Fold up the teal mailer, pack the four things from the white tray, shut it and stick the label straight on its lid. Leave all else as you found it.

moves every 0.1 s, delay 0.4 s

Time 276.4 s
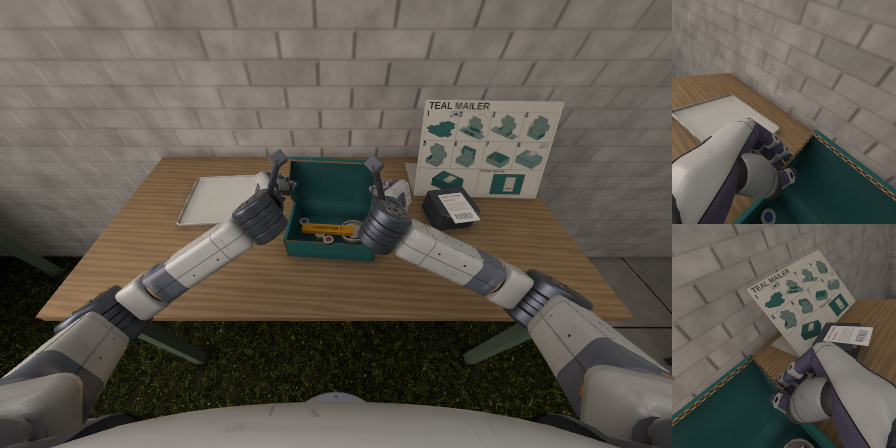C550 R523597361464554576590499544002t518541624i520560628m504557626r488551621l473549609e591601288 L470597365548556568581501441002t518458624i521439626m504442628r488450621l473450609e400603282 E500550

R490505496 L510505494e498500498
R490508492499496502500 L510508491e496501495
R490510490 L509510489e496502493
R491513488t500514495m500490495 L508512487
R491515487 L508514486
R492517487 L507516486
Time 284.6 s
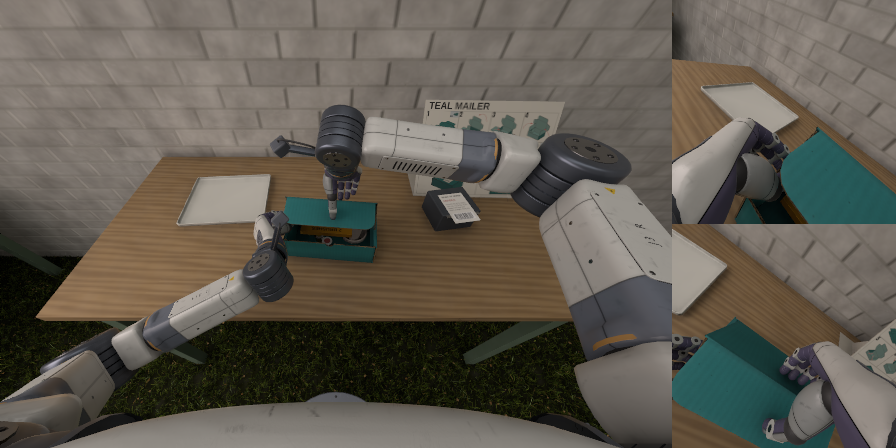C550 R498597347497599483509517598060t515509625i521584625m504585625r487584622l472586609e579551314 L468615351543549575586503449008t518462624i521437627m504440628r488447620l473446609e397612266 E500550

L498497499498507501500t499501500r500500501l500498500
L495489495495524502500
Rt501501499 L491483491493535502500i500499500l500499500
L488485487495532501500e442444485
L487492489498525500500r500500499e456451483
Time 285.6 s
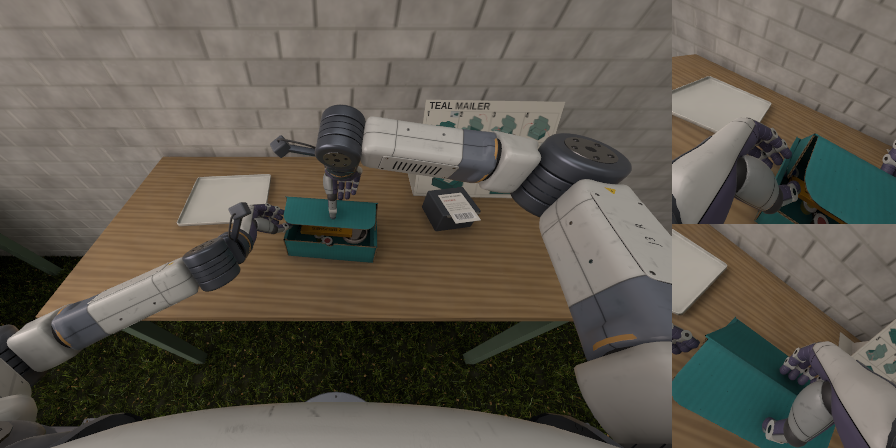C550 R498597347498599483509517598060t515510624i521584625m504585625r487584622l472586609e579551314 L465609346570555545554500416029t515475624i521430625m504431625r487430622l473429609e375591260 E500550

L493497518503519511500
L496498519503519513500e505481525
Rm500498500 L497498519503519514500
L497498519503520514500
Rm499498500 L497498520503523516500
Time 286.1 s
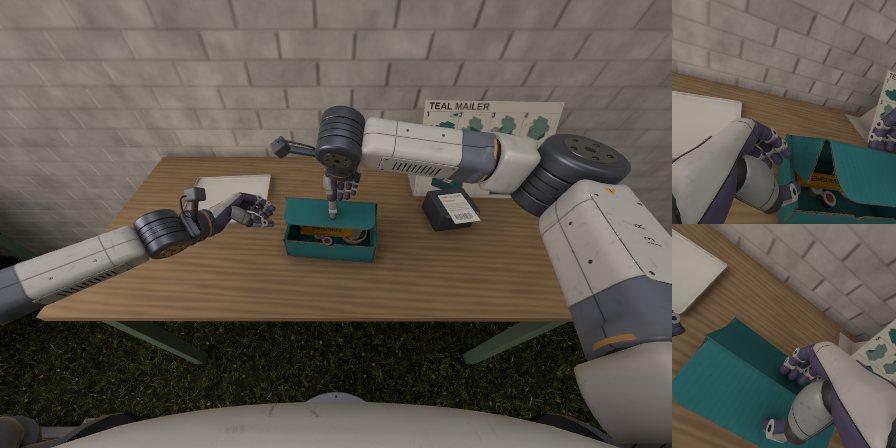C550 R498597347498599483509517598060t515510625i521584625m505585625r487584622l472586609e579551314 L456607348580559512515501401029t515475624i521430625m504431625r487430621l473429609e364568259 E500550

L498498522503526517500
Rt500499500m499498499 L500498523504527517500
L502498523505527516500
L507499522507527515500
Rm500499500 L512500521509528514500
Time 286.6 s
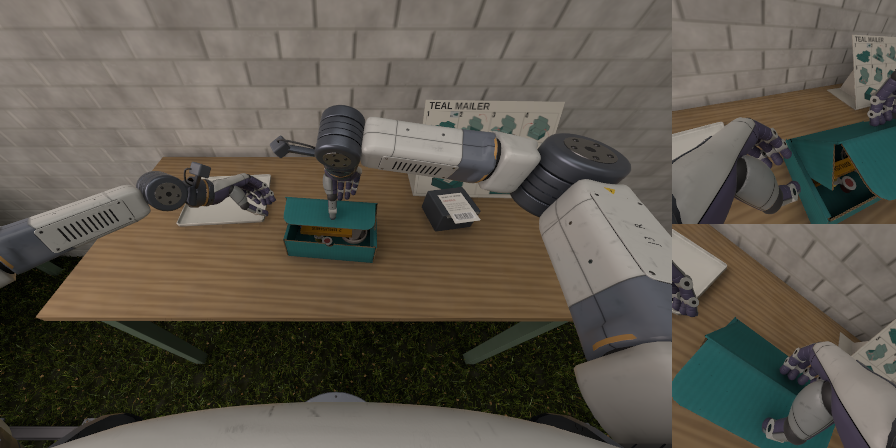C550 R498597347498599483509517598060t515509625i521584625m505584625r487584622l472586609e579551314 L454607356567574493484505401029t515475624i521430625m504431625r487430621l473429609e368563272 E500550

R500500500 L518500520511529512500
L523501520511528510500e537497533
Rt500500499 L526501519512528509500e539495532
L527503518512529508500e541495529
Rm500500501 L529505516512529507500
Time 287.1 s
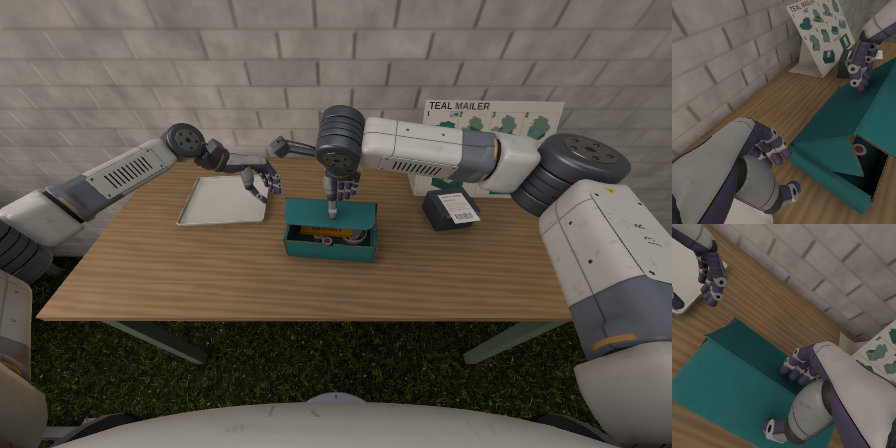C550 R498597347498599483509517598060t515509625i521584625m504584625r487584622l472586609e579551314 L455607368532592476435502424029t515475624i521430625m504431625r487430621l473429609e383564291 E500550

L533509512512529506500
Rt500501501m501500501 L541518504513528505500
L543524498511525503500
L528518496507515501500
hold
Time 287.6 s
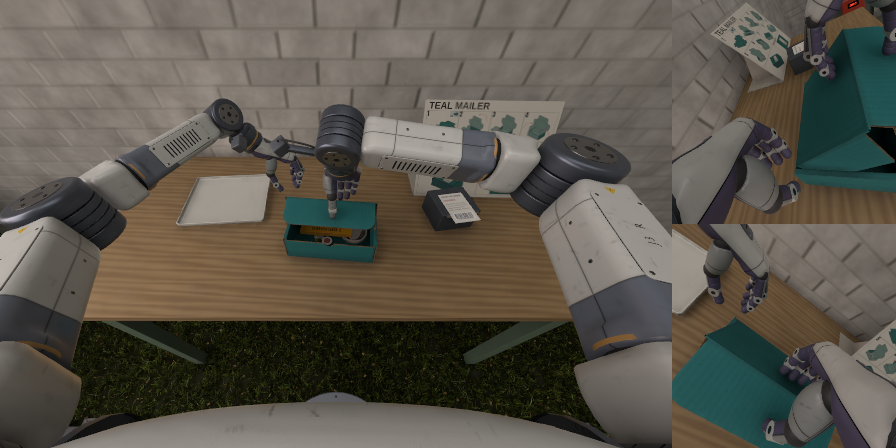C550 R498597347498599483509517598060t515509624i521584625m504584625r487584622l472586609e579551314 L467608378507599485406502466029t515475624i521430625m504431625r487430621l473429609e403563307 E500550

Rm500500499
L499500500500500500500
hold
hold
hold
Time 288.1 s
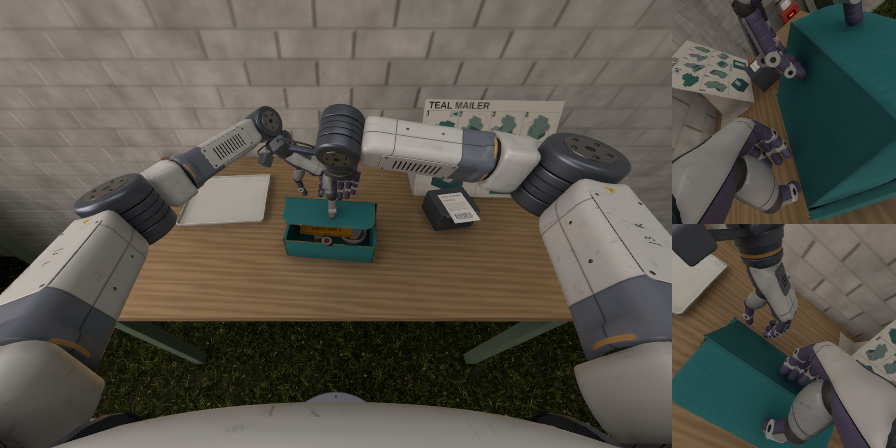C550 R498597347497599483509517598060t515509625i521584625m505584626r487584622l472586609e578550314 L481616378500600499400500499029t515475624i521430625m504431625r487430621l473429609e417566312 E500550

hold
R500501500
hold
Rt500500499
hold
Rm499500501
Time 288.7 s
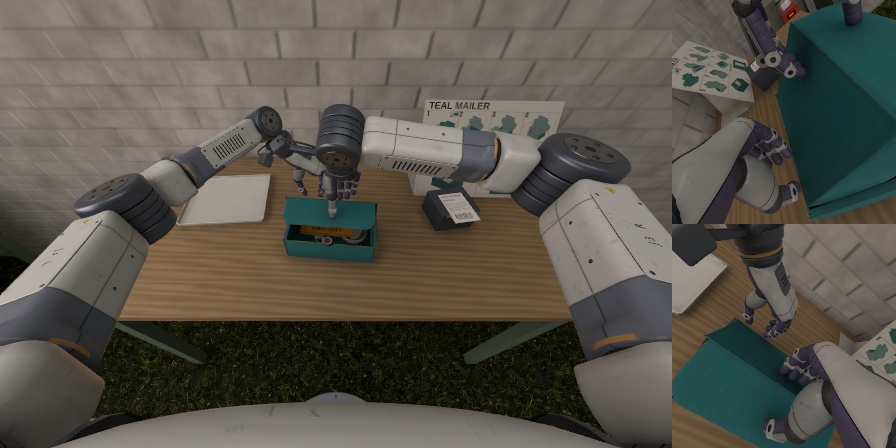C550 R498597347497599483509517598060t515509625i521584625m505584625r487584622l472586609e579551314 L482616378500600500400500499029t515475624i521430625m504431625r487430621l473429609e417566312 E500550

hold
Rt500500501 L500502500
L501504499
L501508499
L501511499
L500511500
L499511499
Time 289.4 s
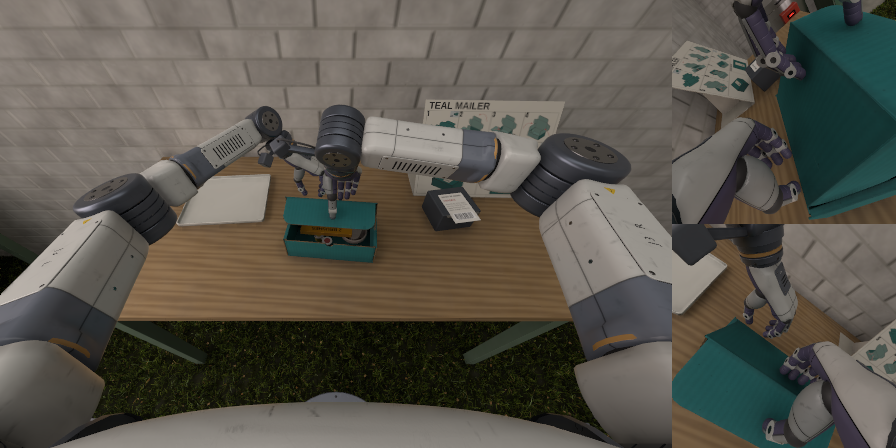C550 R498597347497599483509517598060t515509624i521584625m504585626r487584622l472586609e579551314 L481616378500600500400500499029t515475624i521430625m504431625r487430621l473429609e417566312 E500550

R500502500502500499500m500499499 L499510499
R501502499506500499500
R500505498510500499500t500501500
R500508498514501499500
R500511500514501499500t500502499e499501500
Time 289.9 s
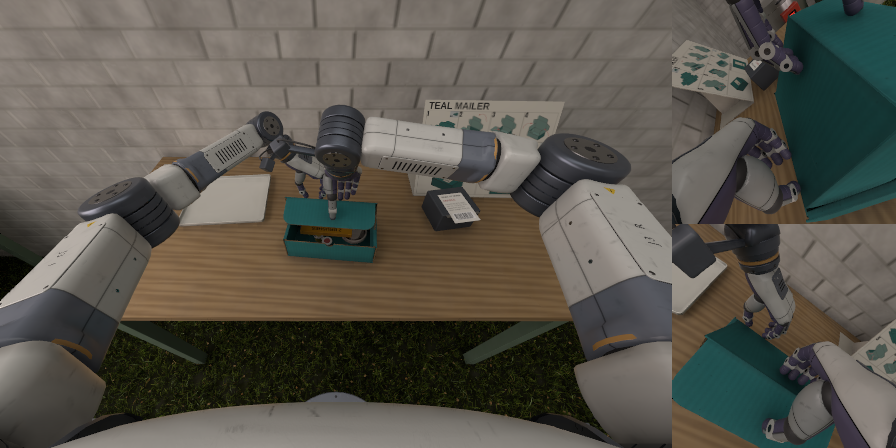C550 R498597347497599483509517598060t515509625i521584625m504585626r487584622l472586609e579551314 L482618379500600500400500499029t515475624i521431625m504431625r487430621l473429609e418568312 E500550

R500511503512500499500
R500511507508500499500 Li501498501
R501511509
R501511512500500500500
R502511514496500500500t501502501
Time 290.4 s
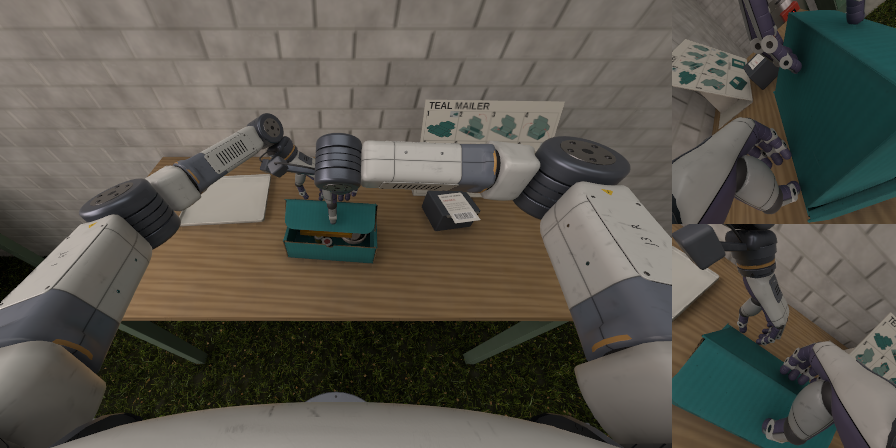C549 R498600347499600501510499599060t515509624i521584625m504584625r487584622l472586609e579551314 L482619379500600500400500499029t515475624i521432625m504431625r487430621l473429609e418568312 E500550

R501513510499500500500t501503501 Li501498501
R500515500508500499500t501505501
R499517492515500498500t501507501 Li501497501
R499517490518500498500t501507500
R499515493514500499500t500505500i500497500m500498500r500495500l500495500
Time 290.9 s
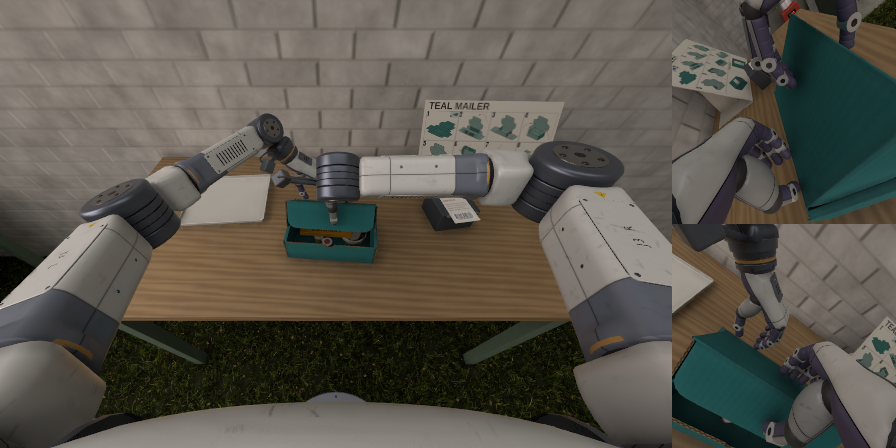C549 R498604352500600506510494599062t515506624i521584625m504584625r487584622l472586609e579553314 L482619379500600500400500499029t515475624i521431625m504431625r487430621l473429609e418568312 E500550

Rt500508500i500495500m500497500e498504500
R500504500t500507500
Ri500495500m500497500r500499500l500498500
Ri500496500l500499500
R500503500501500500500t500504500i500497500m500498500
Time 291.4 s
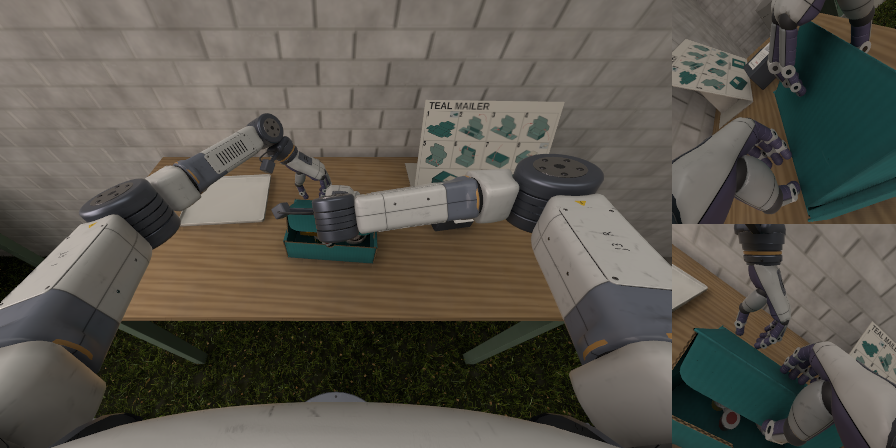C549 R498611350502596526509474596062t515508624i521585625m504585625r487584622l473585609e578558314 L482619379500600500400500499029t515475624i521431626m504431625r487430621l473429609e418568312 E500550

R500508497505500499500t500503500i500498500m500499500 Li501496500
R499512493510500499500t500502500i500499500
R499513491512500499500t500501500
R499511491509500499500i500499500m500499500r501500500e492508501 Li500497501
R499506491493500500500t500501500i500499500m500499500r500499500
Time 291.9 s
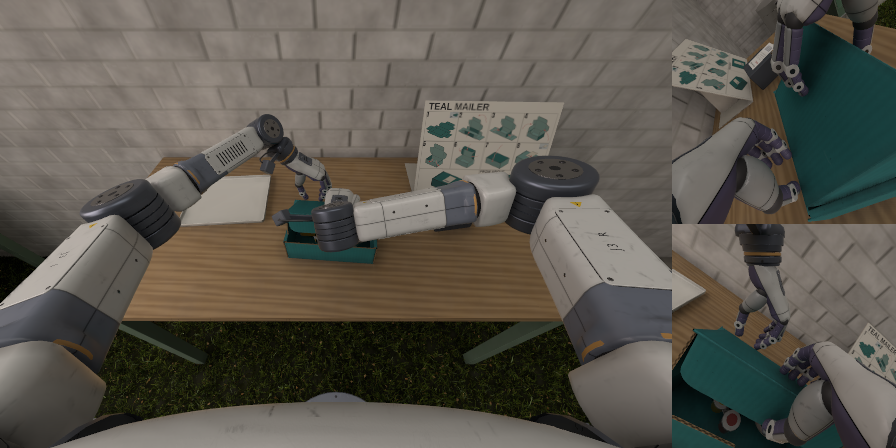C549 R498612349502596529510471595060t515509624i521584625m504584625r487582622l473581609e577559314 L482620379500600500400500499029t515475624i521431626m504431625r487430621l473429609e418568312 E500550

R499501491478499502500t500499500i500501500m500501500r500501500l500502500
R500498494468499503500t500498500i500502500m500502500r500503500l500503500e514490498
R501500497467499503500i500502500r500503500l500503500
R500501500471500503500l500503500
R500504501478500502500
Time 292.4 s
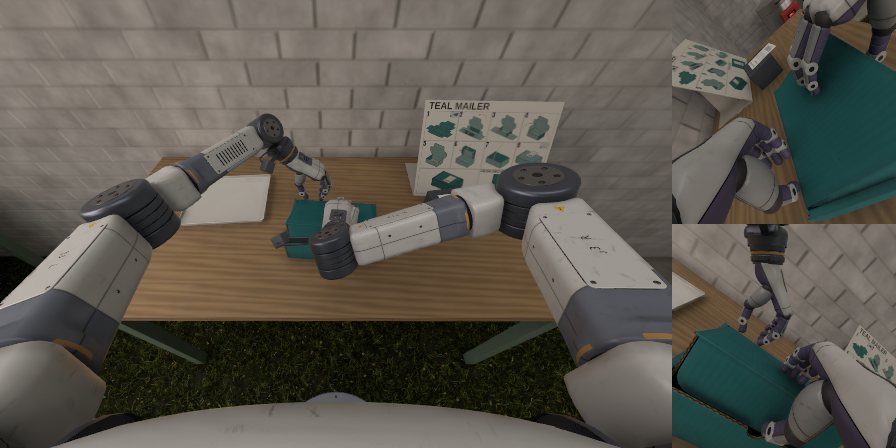C550 R498615345503594534509466593066t515506624i521586625m503588625r487583622l473581609e575562314 L482620379500600500400500499029t515475624i521431625m504431625r487430621l473429609e418568312 E500550

R500506500485500501500m500495500
R500508500491500501500m500494500 Li501496501
R500510499
R500510500m500496500
R500508500
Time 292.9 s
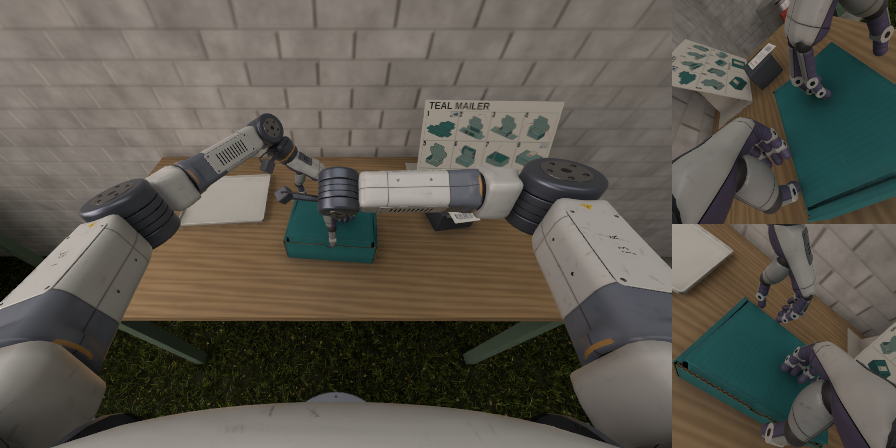C550 R498615342499599488509512599071t515504624i521589625m503593625r487586622l473585609e579559313 L482619379500600500400500499029t515475624i521431625m504431625r487430621l473429609e418568312 E500550

R500504501m500501500 L499503499
R500494501m500502500 L499497497
R500484500 L499488496e492491499
R500474500502500499500r500504500l500506499 L499477497500499500500i500498501
R505471501506500499500t500508500i500492500m501493500r500493500l500497500e505481501 L494470498500497500500t500505500i500496500m500494500r500495500l500495500
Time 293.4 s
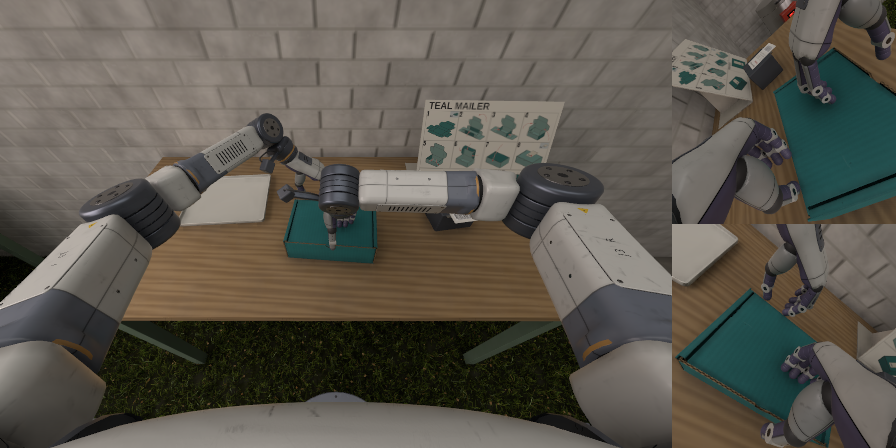C549 R497618342498599483508517598069t515504624i521589625m503587625r487586622l473585609e579561313 L482619379500600500400500499029t515475624i521431625m504431625r487430621l473429609e418568312 E500550

R524476511515499499500t500513500i500487500m501488500r500488500l500488500e523483494 L475473493500487499500i499498499
R544484523522498499500t500512500i500488500m500488500l500488500e544490484 L454477489501477498500m500496500
R554488528525497499500t500511500i500488500m500488500r500489500l500490500e554496476 L443481485501472497500i500501499m500499500
R555489528526497499500t500510500i500495500m500495500r500494500l500496500e552498472 L443483480501471496500
R555490527527497499500t500502500i500495500m500496500r500495500l500497500e551500468 L447489474501470497500
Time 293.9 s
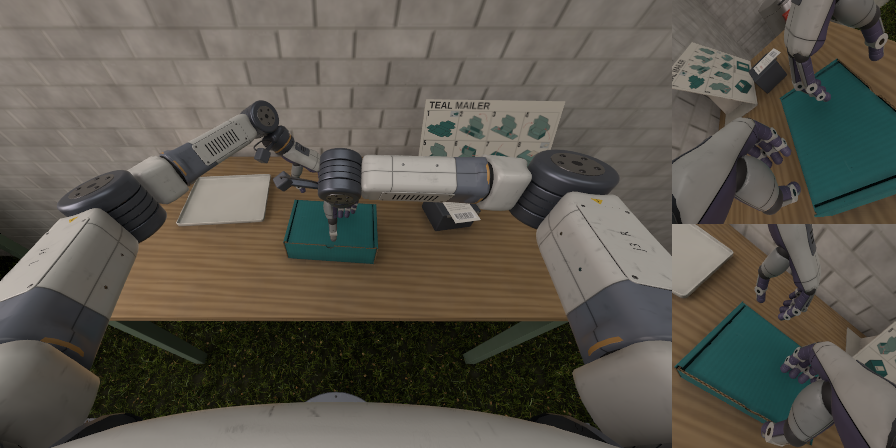C550 R498609342498599486508514599067t515505624i521587625m504587625r487587622l473588609e580556313 L481611377500600500400500497033t515476624i522426627m504430625r487429621l473427609e414564311 E500550

R556490528527498499500t500503500i500497500m500497500e547504465 L448493468501469497500
R555490528526498499500i500498500m500499500l500499500e542508463 L452497463501469497500
R550491526524498499500t501511498i500495499m500498500e535509465 L457499464501472498500
R532495516515498499500t501504499i500497499e521506477 L475500476500483499500
R512498506506499499500t501510498i500494499m500497499e507500492
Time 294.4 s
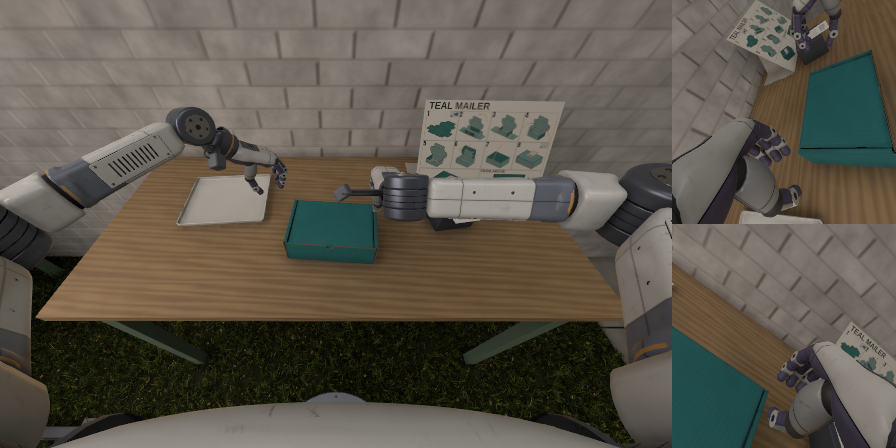C550 R526601358500594533503467594035t515522624i521571625m504572625r487570622l473573609e604553301 L452602367504600503415505448039t514480624i521426625m504426625r487425621l473424609e383559292 E500550

Rt500496501i500502501m500499500 L500501501499499500500
hold
Ri500504501m500501501
R500500499
hold
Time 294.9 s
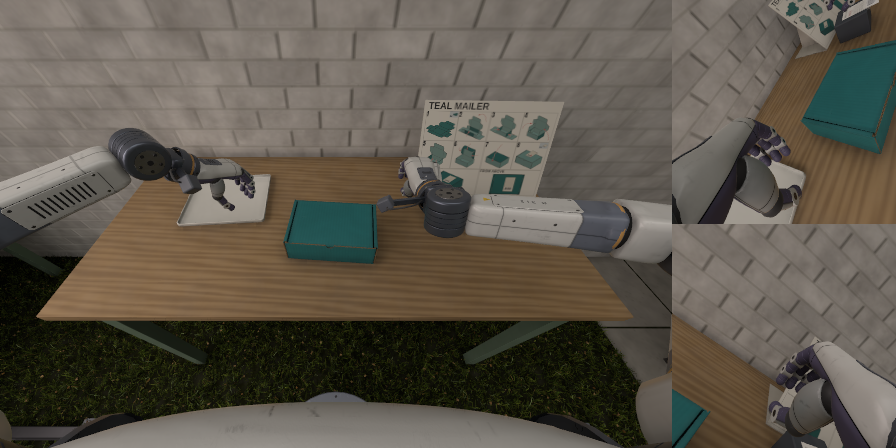C549 R543598368500582557500443582021t516530623i521565624m504569624r487569622l473572609e619556288 L438601356505600506436508424039t514480624i521426625m504426625r487425621l473424609e367556272 E500550

R505502498501500501500
R525507488505498501500
R547513476509496501500
R560516469512495501500
R562516468512494501500
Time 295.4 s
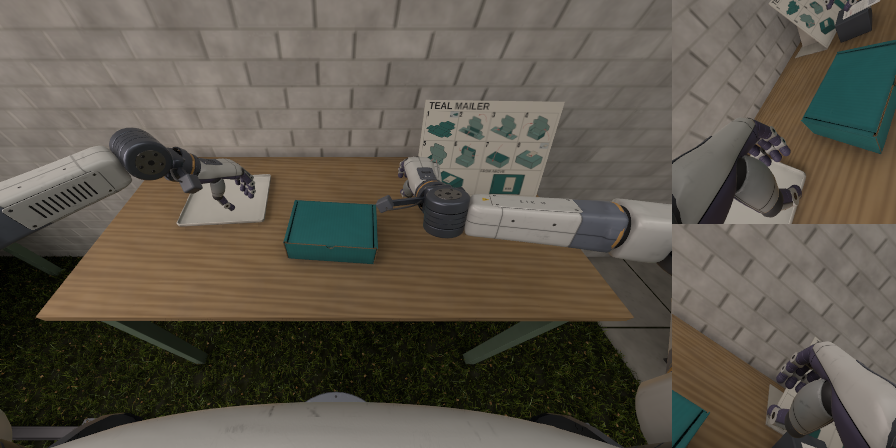C550 R543598368500582557500443582029t515525624i521569626m504570625r487569622l473572609e618556288 L438601356505600506436508424039t514480624i521426625m504426625r487425621l473424609e367556272 E500550

R560516470512494501500
R558517471512495501500
R558518471512495501500
R553522476511494501500
R535535495507495501500
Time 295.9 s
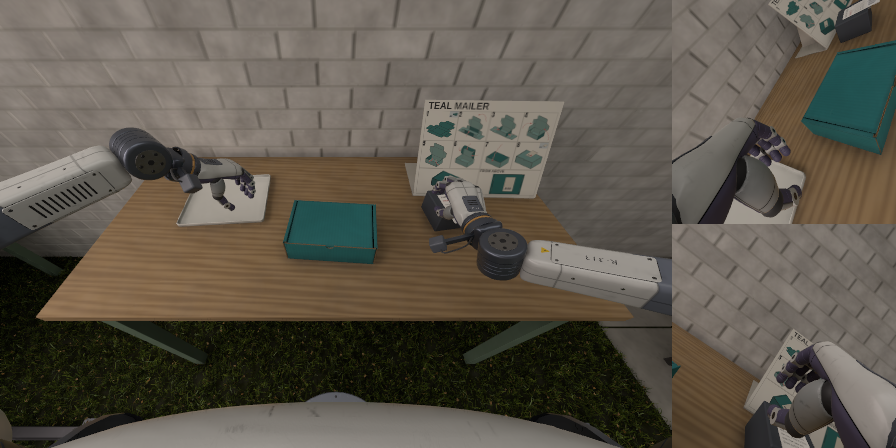C549 R564604357495572569496431572029t515525624i521569626m504570625r487569622l473572609e633559263 L438601356505600506436508424039t514480624i521426625m504426625r487425621l473424609e367556272 E500550

R516543512504497500500e494517527
R503531515502499500500
R500511508
hold
hold
